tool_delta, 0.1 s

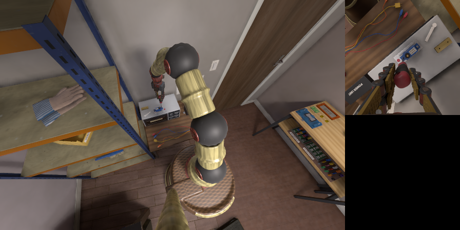R -103 795 607, 1 100 -1, -94 1 34, 30. Base. Camera 1003, 0 88 48, 100 0 0

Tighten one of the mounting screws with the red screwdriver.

R500500500500500500490 B500500500
